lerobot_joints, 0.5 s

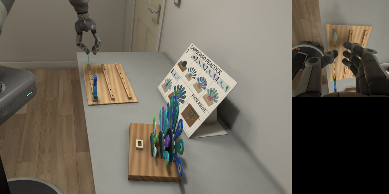R joints -97 47 -17 75 -15 64 40, 145 681 139, 19 6 -98, 86 46 19, 14, tips 0 -19 176, 30 17 178, 0 18 179, -30 18 178. Torso joints 752. Base. Camera 672 -567 694, -12 84 -53, 97 21 11
{"j1.pos": -97.3, "j2.pos": 47.1, "j3.pos": -16.8, "j4.pos": 74.9, "j5.pos": -15.2, "j6.pos": 64.2, "j7.pos": 39.6, "grip.pos": 9, "thumb_x.pos": 0.0, "thumb_y.pos": -19.1, "thumb_z.pos": 176.0, "index_x.pos": 30.3, "index_y.pos": 17.4, "index_z.pos": 178.2, "middle_x.pos": 0.0, "middle_y.pos": 17.9, "middle_z.pos": 178.5, "ring_x.pos": -30.3, "ring_y.pos": 17.6, "ring_z.pos": 178.0, "t1.pos": 751.8, "forward.pos": 0.0, "left.pos": 0.0, "turn_left.pos": 0.0}

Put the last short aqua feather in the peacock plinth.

{"j1.pos": -97.7, "j2.pos": 51.7, "j3.pos": -15.4, "j4.pos": 68.2, "j5.pos": -14.5, "j6.pos": 65.6, "j7.pos": 40.6, "grip.pos": 9, "thumb_x.pos": 0.0, "thumb_y.pos": -19.5, "thumb_z.pos": 176.1, "index_x.pos": 30.3, "index_y.pos": 16.9, "index_z.pos": 178.1, "middle_x.pos": 0.0, "middle_y.pos": 17.1, "middle_z.pos": 178.5, "ring_x.pos": -30.3, "ring_y.pos": 17.7, "ring_z.pos": 177.9, "t1.pos": 751.9, "forward.pos": 0.0, "left.pos": 0.0, "turn_left.pos": 0.0}
